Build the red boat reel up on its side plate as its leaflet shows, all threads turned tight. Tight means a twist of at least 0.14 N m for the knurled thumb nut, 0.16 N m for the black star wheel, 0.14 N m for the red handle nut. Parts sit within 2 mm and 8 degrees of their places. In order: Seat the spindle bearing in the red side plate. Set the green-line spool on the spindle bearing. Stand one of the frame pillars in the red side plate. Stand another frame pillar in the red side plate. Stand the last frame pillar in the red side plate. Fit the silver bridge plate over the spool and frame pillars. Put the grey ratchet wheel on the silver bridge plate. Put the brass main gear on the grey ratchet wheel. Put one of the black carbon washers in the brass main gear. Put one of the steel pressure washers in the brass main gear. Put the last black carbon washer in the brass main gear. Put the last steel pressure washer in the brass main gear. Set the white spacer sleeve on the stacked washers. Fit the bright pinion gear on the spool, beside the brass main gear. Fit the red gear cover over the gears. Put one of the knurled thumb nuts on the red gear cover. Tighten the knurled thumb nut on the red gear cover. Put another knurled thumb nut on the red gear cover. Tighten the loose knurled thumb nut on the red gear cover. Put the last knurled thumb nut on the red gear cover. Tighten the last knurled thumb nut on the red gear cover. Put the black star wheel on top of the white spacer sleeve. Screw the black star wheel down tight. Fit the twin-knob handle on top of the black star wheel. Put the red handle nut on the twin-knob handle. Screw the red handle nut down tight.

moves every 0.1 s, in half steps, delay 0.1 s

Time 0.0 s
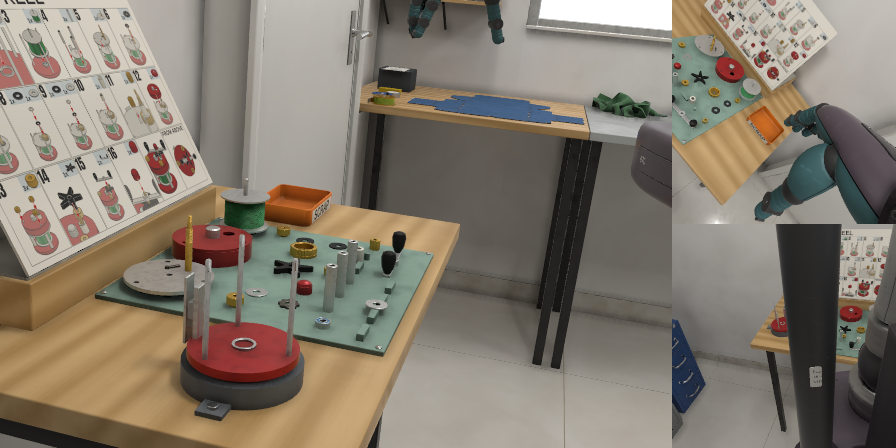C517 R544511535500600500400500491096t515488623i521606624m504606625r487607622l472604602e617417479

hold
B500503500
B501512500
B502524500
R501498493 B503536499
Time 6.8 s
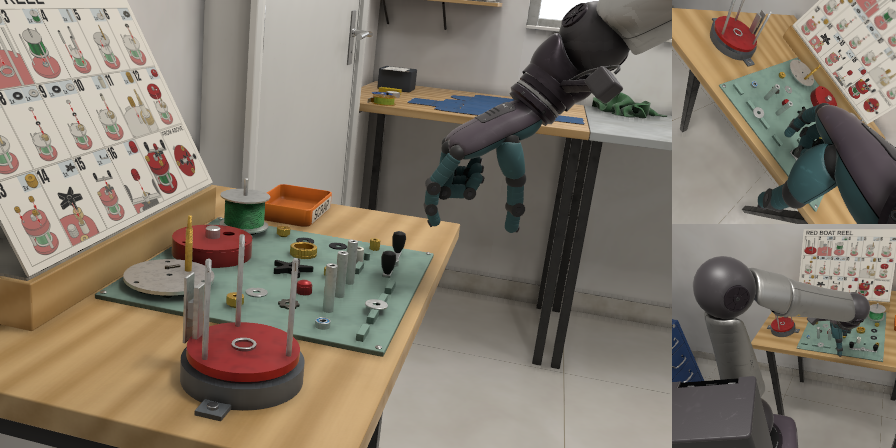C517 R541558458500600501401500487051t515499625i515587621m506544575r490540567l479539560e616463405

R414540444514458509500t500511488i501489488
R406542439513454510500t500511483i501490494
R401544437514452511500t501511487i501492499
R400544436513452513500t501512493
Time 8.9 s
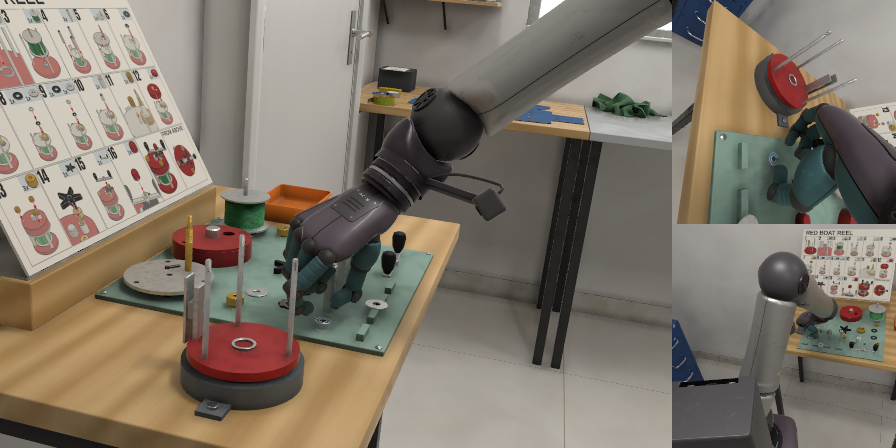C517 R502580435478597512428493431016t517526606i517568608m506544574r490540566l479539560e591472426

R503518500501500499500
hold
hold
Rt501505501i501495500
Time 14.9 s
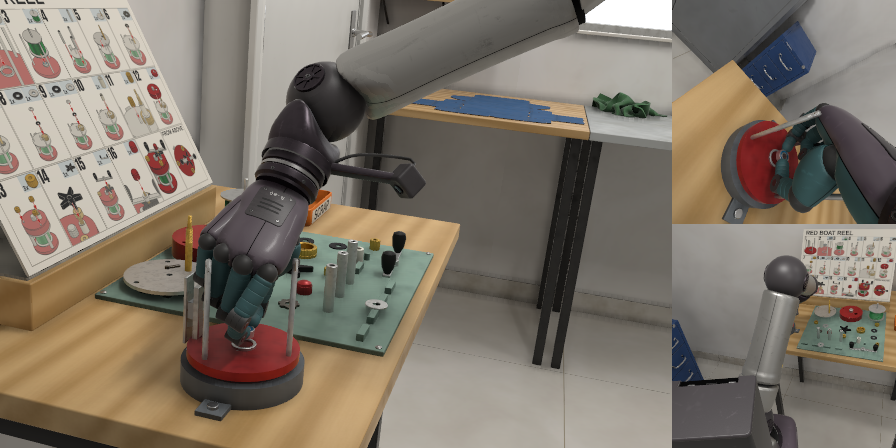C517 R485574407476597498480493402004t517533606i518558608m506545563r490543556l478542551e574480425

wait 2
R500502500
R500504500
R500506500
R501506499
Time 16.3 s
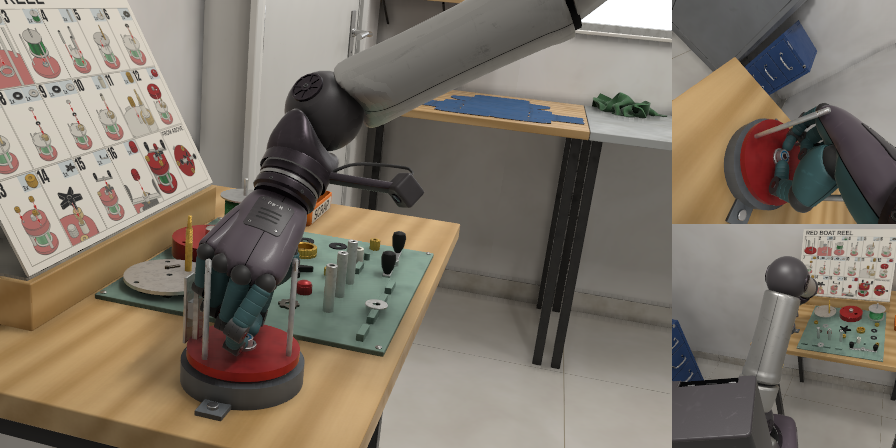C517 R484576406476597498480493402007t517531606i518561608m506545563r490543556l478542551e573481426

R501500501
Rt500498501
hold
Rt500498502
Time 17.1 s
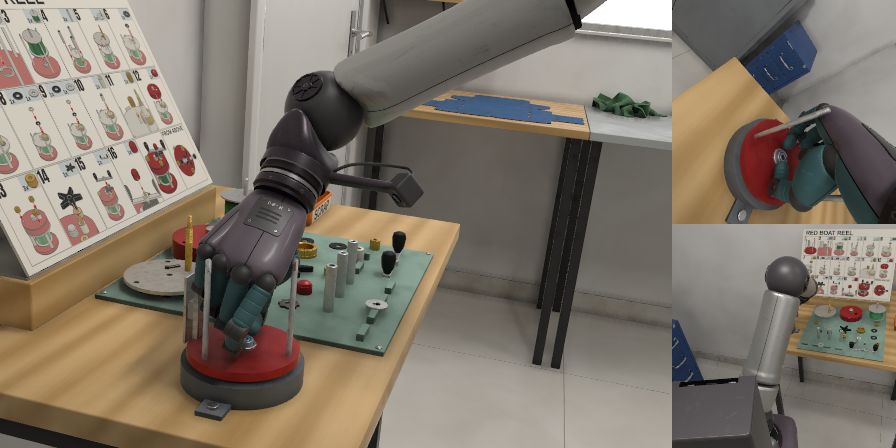C517 R484576406476597498480493402009t517530606i518562608m506545563r490543556l478542551e573481426

R501426501t500499501i499502500m500500501r500499501l500500501
R503404500t500502499m500499505r500497503l501498503
R503392500i500501500m500500506r500498506l501498505
R501390499m500500506r500500505l500499503
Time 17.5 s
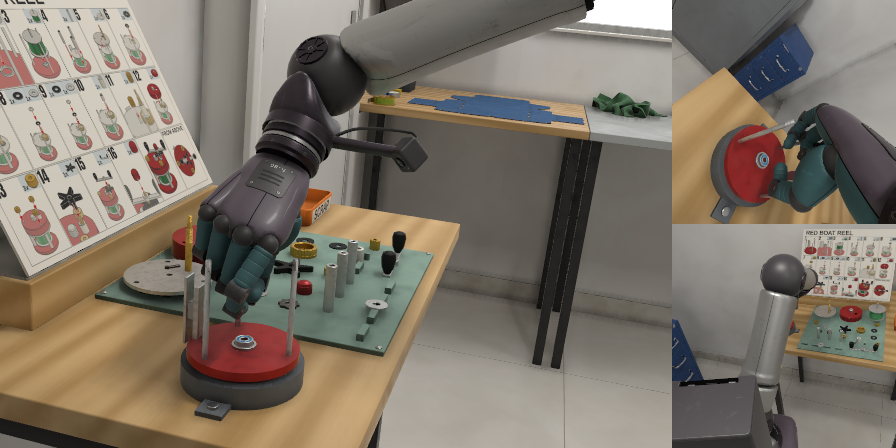C517 R484566407476597498480493402010t517529607i518563608m506544566r490541558l479541553e576479424

R501402499m500500506r500500503l500499502
R501420499m500499505r500500502l500500502
R503448500r500500502
R503472500r500500502l500500502
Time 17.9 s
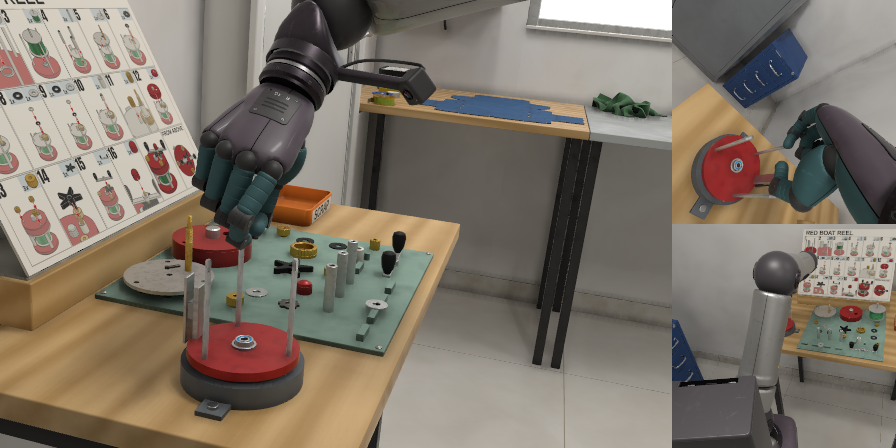C517 R484551406476597498480493402008t517531606i518563608m506544573r490541563l478539556e581475421

Rm500500501r500500502l500500502
Rr500500502
hold
Rr500499501l501500501
hold
Rt501497504i499504505m500500504r500499501
Rt500486514i498517515m499502519r500498512l501498506
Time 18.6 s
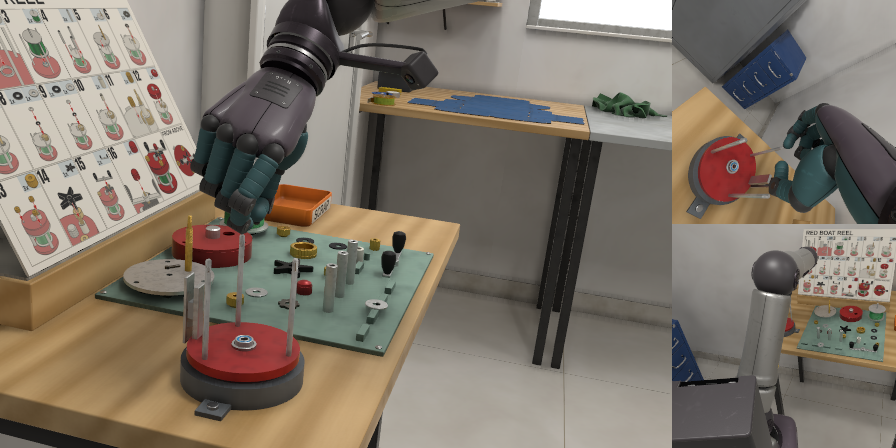C517 R484549406476597498480493402008t517531606i518563608m506543574r490540566l479539559e582474421

Rt500473518i498531517m498522542r498513541l501500525
Rt500464512i504535509m498555545r497546554l497523545
Rt499471504i502524501m498554531r497562541l491556540
Rt498483499i504510499m500538509r499550516l492559520
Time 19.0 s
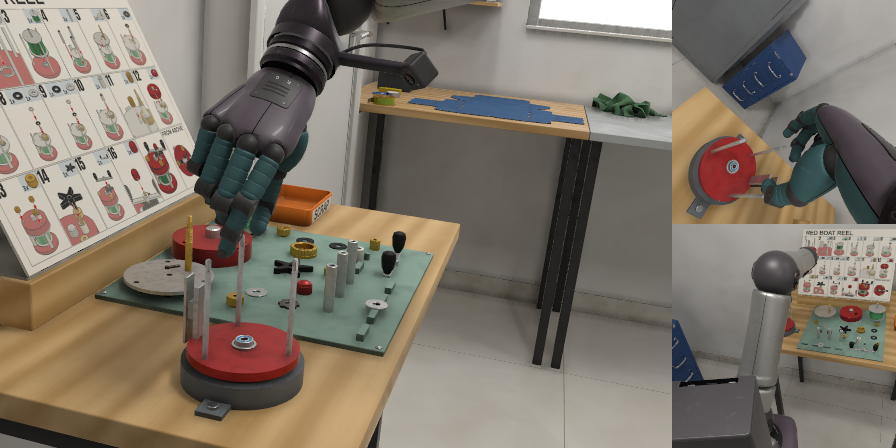C517 R484549406476597498480493402059t518505624i517594626m504563616r488551606l480539586e582474421

Ri502504499m500518500r500528500l496543497
Rt498498499r500512498l501516494
R503498503t499505501i501495501m500496500r500498499l501500500
R501494513500508500500t499509501i501491500m500491500r500493500
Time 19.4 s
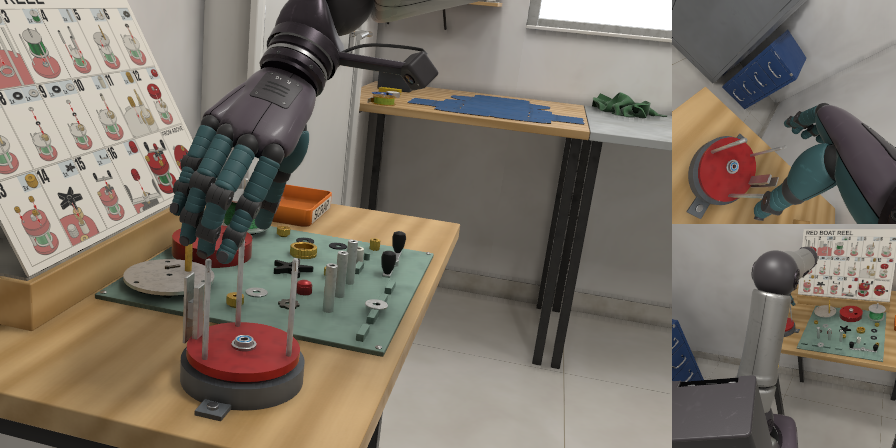C517 R484549406476597498480493402096t516488623i520604625m504605625r487604622l472600604e582474421

R500490525500518497500m500495500r500495500
R497488542500530497500t500506500i500498499m500495500r500495500l499500500
R494492557499538496500t500501500i500503499m500499500l500499501
R493496569499546496500t500506501i500499501m500496500
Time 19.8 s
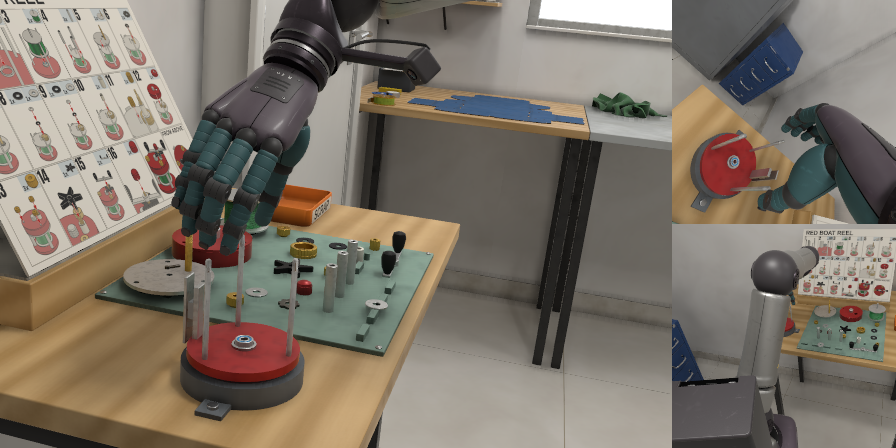C517 R484548409477597500473493404084t515498624i521595625m504597625r487598622l472597606e583474420

R493498575500550494500t500501500i500499500m500501500
R493500578500552494500t500506501i500497501m500499500
R493502578500554494500t500508500i500496500m500499500
R493504581499554496500t500498500i500500499m500499500
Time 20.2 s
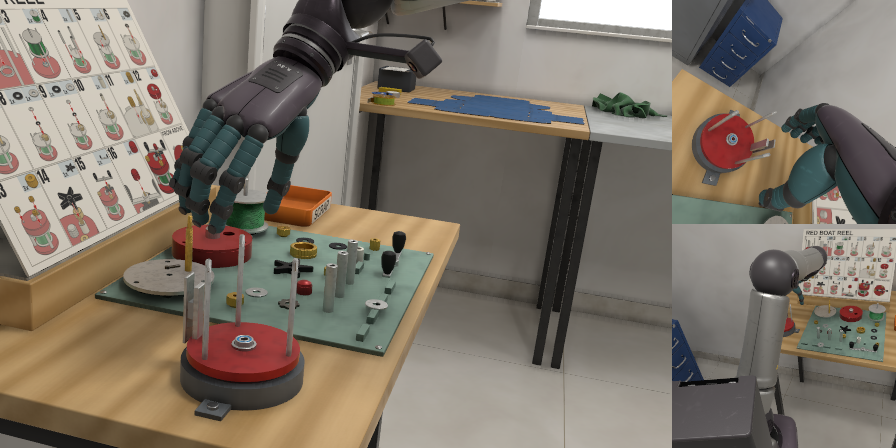C517 R483548420480598505450494414079t515501625i521594626m504595625r487595622l472596607e585473420

R493504581499554496500i500501499
R493504581499554496500
R491506579499554496500
R493506578497554497500
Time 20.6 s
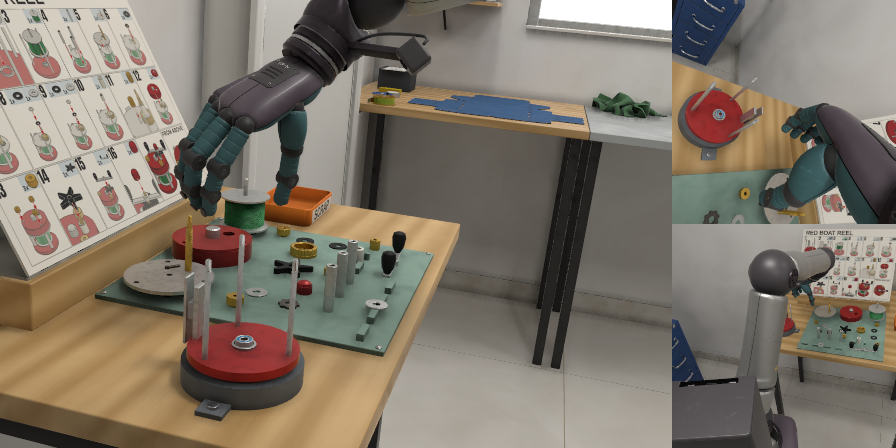C517 R482549433485598509427495432080t515500625i521594625m504594625r487595622l472595607e586472420

R493506578497552497500
R493506581497552497500
R491506579497552497500
R491506579497554497500
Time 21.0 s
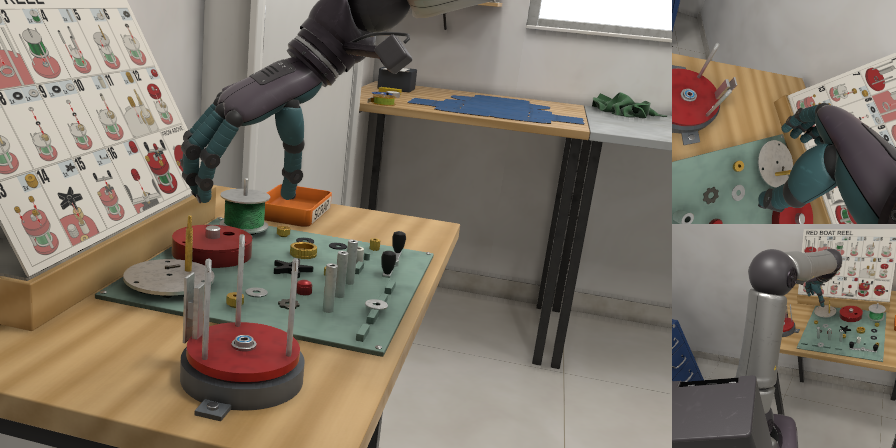C517 R481550445490599511411496455080t515499625i521594625m504594625r487595622l472595607e585473419

R491506579496554499500
R493506581496554499500
R493506581496554499500
R493508581496554499500
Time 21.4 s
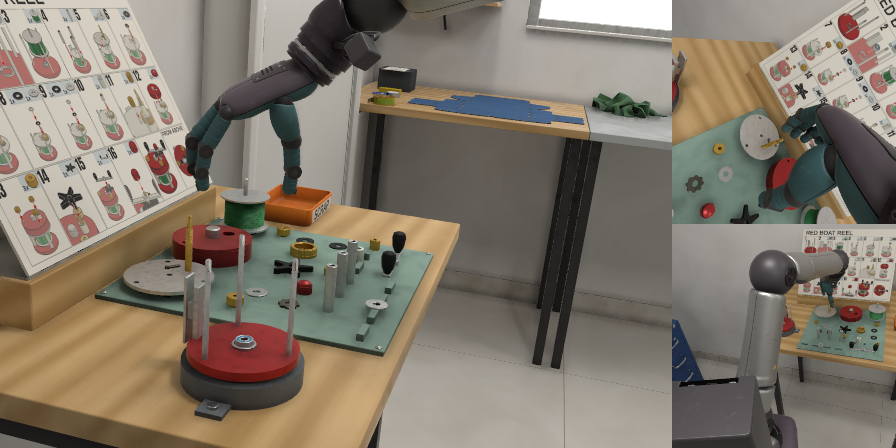C517 R479551457495599510402497483080t515499625i521594625m504594625r487595622l472595607e582474419

R493508581496554499500
R493508581496554499500
R493508581494554500500
R494508579496552501500e452530488
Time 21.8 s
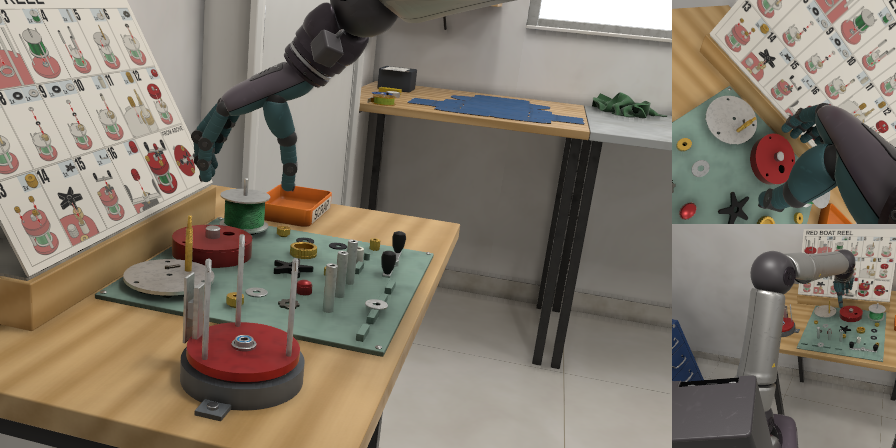C517 R478553470499600508401498512080t515499625i521594625m504594625r487595622l472595607e577477418

R494506579496552501500e451532490
R494506579496552501500
R493506581496554501500
R493508581496554501500
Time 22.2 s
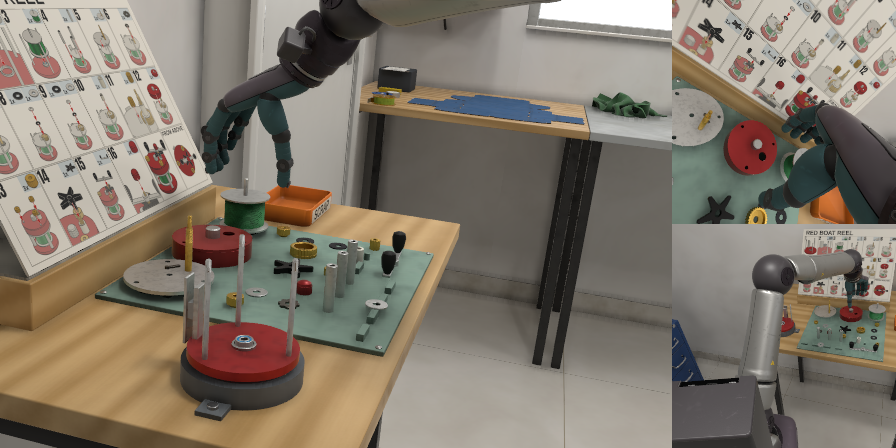C517 R477554482501600505408498539080t515499625i521594625m504594625r487595622l472595607e570481417

R493510581496554501500
R494510579496554501500
R495510578497552503500
R494508571497548503500
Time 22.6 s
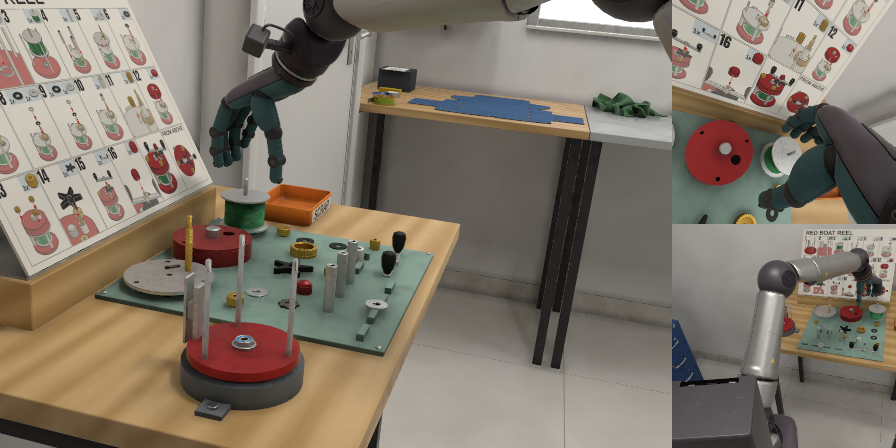C517 R476556495501600502423500564080t515499625i521594625m504594625r487595622l472595607e561489418

R495508564497542503500
R496508549499534501500
R497506537499526501500
R498504521
